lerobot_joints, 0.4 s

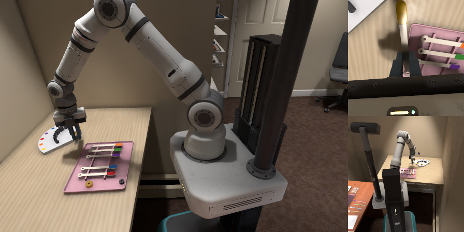R joints 27 36 104 0 40 60, 536 -240 92, 0 0 -100, -100 -6 0, 11. Torso joints 484. Base. Camera 304 565 615, -20 -83 -51, -97 25 -2
{"j1.pos": 26.8, "j2.pos": 36.3, "j3.pos": 103.8, "j4.pos": 0.3, "j5.pos": 40.1, "j6.pos": 59.7, "grip.pos": 10, "t1.pos": 484.3, "forward.pos": 0.0, "left.pos": 0.0, "turn_left.pos": 0.0}

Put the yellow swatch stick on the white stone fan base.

{"j1.pos": 29.5, "j2.pos": 42.1, "j3.pos": 92.1, "j4.pos": 0.0, "j5.pos": 46.1, "j6.pos": 4.8, "grip.pos": 0, "t1.pos": 484.3, "forward.pos": -0.1, "left.pos": 0.0, "turn_left.pos": 0.0}
